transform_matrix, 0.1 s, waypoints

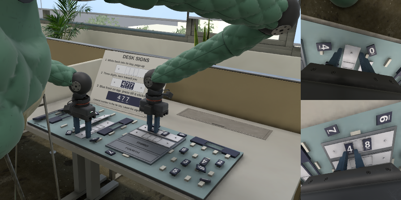R 619 -361 40, 0 0 -100, -50 -86 0, 21. L 569 -81 26, 0 0 -100, 51 86 0, 53. Camera -483 -436 560, 94 8 -34, 9 -100 3
right matrix: 0.865 -0.502 -0.002 0.619 -0.502 -0.865 -0.001 -0.361 -0.002 0.002 -1.000 0.040; gripper: 0.021
left matrix: -0.863 0.506 0.002 0.569 0.506 0.863 -0.001 -0.081 -0.002 0.000 -1.000 0.026; gripper: 0.053

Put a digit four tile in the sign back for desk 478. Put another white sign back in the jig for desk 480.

right matrix: 0.864 -0.504 0.001 0.620 -0.504 -0.864 -0.002 -0.361 0.002 0.001 -1.000 0.040; gripper: 0.015
left matrix: -0.861 0.509 0.002 0.569 0.509 0.861 -0.005 -0.080 -0.004 -0.003 -1.000 0.026
